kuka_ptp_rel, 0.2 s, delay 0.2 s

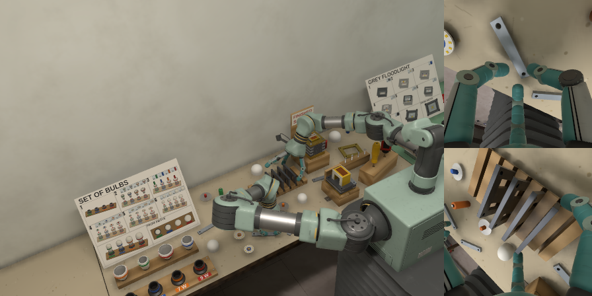R joints 85 4 -100 47 -81 71 -75, 632 70 80, 0 50 -87, 0 -87 -50, 142, tips 0 -112 126, 60 35 147, -60 35 147. L joints 100 53 -124 119 -118 76 18, 414 282 35, 0 0 -100, 90 -43 0, 29, tips 0 22 146, 19 -11 146, -19 -11 146. Torso joints 347. Base. Camera -520 794 1344, 72 -28 -63, -44 -89 -12

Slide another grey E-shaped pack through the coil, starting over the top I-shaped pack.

R: GRIP(121.5)
R: SET_index({index_x -16.8, index_y -10.0, index_z 2.0})
R: SET_middle({middle_x 16.7, middle_y -10.0, middle_z 2.0})
L: GRIP(29.5)
